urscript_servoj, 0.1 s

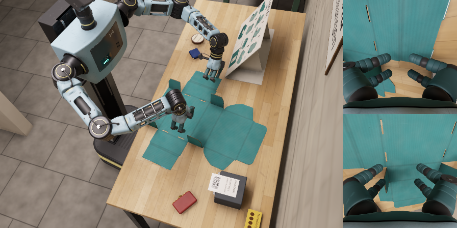R joints 69 28 -69 84 76 -91 -38, 526 -86 913, 0 17 -99, 1 99 17, 64, tips 19 -40 125, 19 40 125, -19 40 125, -19 -40 125. L joints 55 49 -60 84 85 -79 -63, 521 226 852, 0 -34 -94, 1 94 -34, 29, tips 19 23 109, 19 -23 109, -19 -23 109, -19 24 109. Torso joints 688. Base. Camera 931 -696 2119, -33 43 -84, 87 47 -10
servoj([1.2041, 0.4885, -1.1966, 1.4653, 1.3270, -1.5842, -0.6646]) # right
rq_move(108) # right
set_thumb([0.019, -0.040, 0.125]) # right
set_index([0.019, 0.040, 0.125]) # right
set_middle([-0.019, 0.040, 0.125]) # right
set_ring([-0.019, -0.040, 0.125]) # right
servoj([0.9574, 0.8565, -1.0525, 1.4692, 1.4889, -1.3853, -1.0948]) # left
rq_move(188) # left
set_thumb([0.019, 0.023, 0.109]) # left
set_index([0.019, -0.023, 0.109]) # left
set_middle([-0.019, -0.023, 0.109]) # left
set_ring([-0.019, 0.024, 0.109]) # left
set_torso([0.688])
set_base([0.000, 0.000, 0.0000])

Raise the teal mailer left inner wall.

servoj([1.2023, 0.3774, -1.2812, 1.4958, 1.2458, -1.6348, -0.5114]) # right
rq_move(73) # right
set_thumb([0.019, -0.046, 0.132]) # right
set_index([0.019, 0.046, 0.131]) # right
set_middle([-0.019, 0.046, 0.131]) # right
set_ring([-0.019, -0.046, 0.131]) # right
servoj([0.8260, 1.0414, -1.0255, 1.5780, 1.5426, -1.3084, -1.1831]) # left
rq_move(187) # left
set_index([0.019, -0.024, 0.110]) # left
set_middle([-0.019, -0.023, 0.110]) # left
set_base([0.000, 0.000, 0.0001])
